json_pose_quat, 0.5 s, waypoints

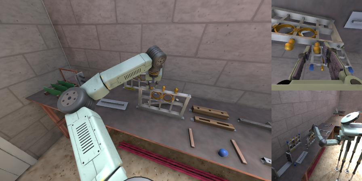R 776 -65 243, 48 -6 -87, 9 100 -2, 37. Base. Head 4 35. Camera 244 6 559, 82 6 -57, 7 -100 0
{"arm": {"position": [0.776, -0.065, 0.243], "rotation": [0.250, 0.040, 0.967, -0.018], "gripper": 0.037}, "base": [0.000, 0.000, 0.000], "head": [0.072, 0.602]}

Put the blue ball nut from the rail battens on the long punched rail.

{"arm": {"position": [0.725, -0.082, 0.276], "rotation": [0.250, 0.068, 0.966, -0.026], "gripper": 0.058}}
